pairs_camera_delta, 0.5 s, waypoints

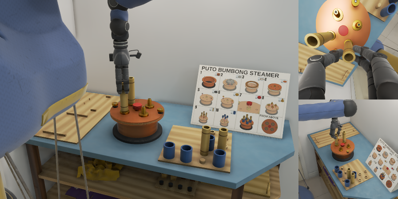R -114 -52 1274, 2 92 38, 9 38 -92, 23, tips 0 -25 176, 15 22 178, -15 21 178. Base. Camera 696, 0 -92 -40

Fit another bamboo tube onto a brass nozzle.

position x=-1 y=+5 z=+2 rotation rx=+0.1 ry=+0.0 rz=+0.1 grip=-1 thumb thumb_x=+0 thumb_y=-1 thumb_z=+0 index index_x=+0 index_y=+1 index_z=+0 middle middle_x=+0 middle_y=+1 middle_z=+0 | base forward=+0 left=+0 turn_left=+0.0
